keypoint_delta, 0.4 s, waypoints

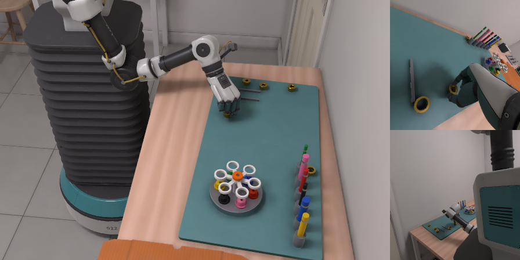R 110 940 1070, 0 100 0, 63 0 -78, 12, tips 15 27 124, 15 65 125, 7 43 69, -10 40 61, -21 40 56. Base. Camera 970, 0 69 72, 100 0 0

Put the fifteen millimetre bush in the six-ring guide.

R495438470510501489494501508t501515496i502486496m500500496r500500497l500500498 B500500500
